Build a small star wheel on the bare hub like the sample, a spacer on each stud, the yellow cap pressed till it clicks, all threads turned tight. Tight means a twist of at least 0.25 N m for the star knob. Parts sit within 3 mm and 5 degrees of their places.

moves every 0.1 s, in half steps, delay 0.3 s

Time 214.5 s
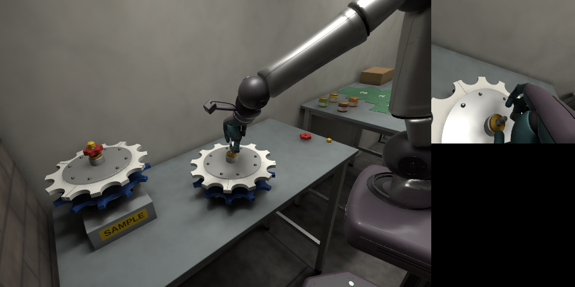C529 R505588407490599498477500597029t516517607i516578609m506544575r490540566l479539559e594489374

Rt498485502
Rt499492499i500505499
Ri500503499
hold
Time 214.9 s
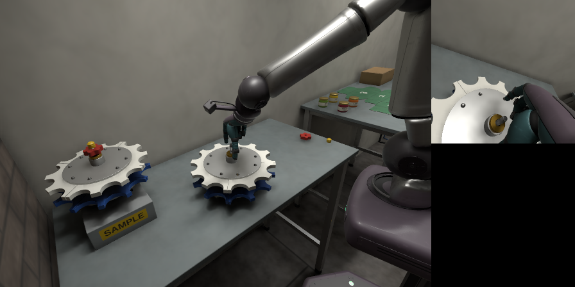C529 R505588407490599498477500597065t516493624i515602624m506544575r490540566l479539559e594489374

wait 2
R515488510500504500500t500512502i500488502
R531480524500510500500t500517502i500482502
R562486550501520497500t500515501i500484501
R588502573501528497500t500510500i500488500
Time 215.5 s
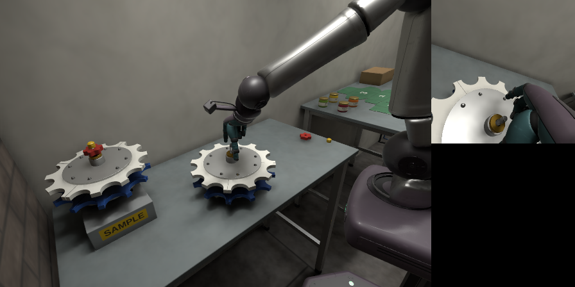C529 R505588407490599498477500597072t515488623i515605624m506544575r490540566l479539559e594489374

R605520588500532496500t500510500i500495500
R612528596500534496500t500506500i500495500
R615532597500534496500
R615536597501534497500t500499500i500499500
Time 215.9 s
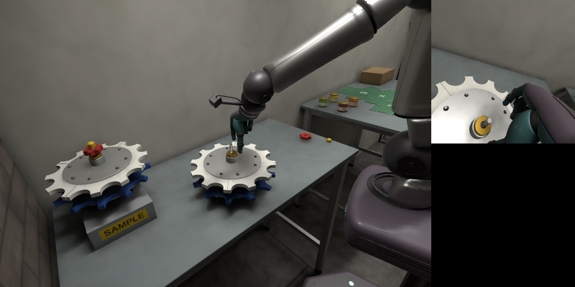C529 R512586413491600499486500599045t515505625i515586625m506544575r490540566l479539559e598488372

R616538596501534497500t500504500i500495500m500500499r500500499l500500499
R616538596500534496500t500502500i500499500r500500501l500500501
R616538596500536496500t500503500i500496500r501500500l500501500
R614538595500536496500t500499500i500502500r500500501l500500501
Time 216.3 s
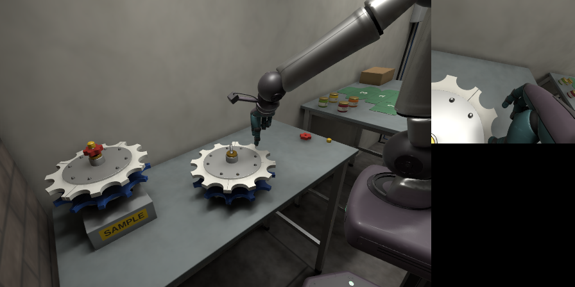C529 R530591429493600500504500600037t515511625i515582625m506544575r490540566l479539559e601488371

R614540595500534496500m500500501e491508546
R614540595500534496500
R615538597498534496500
R615538597498534496500
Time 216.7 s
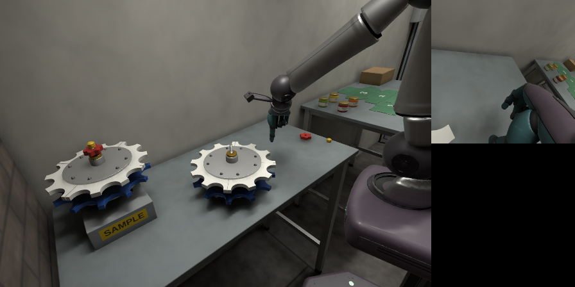C529 R548597444495600501524500597033t515513625i515579625m506544574r490540566l479539560e600489374

R614538595499532498500
R615538594501532497500
R614538595501530497500
R613536593500530496500
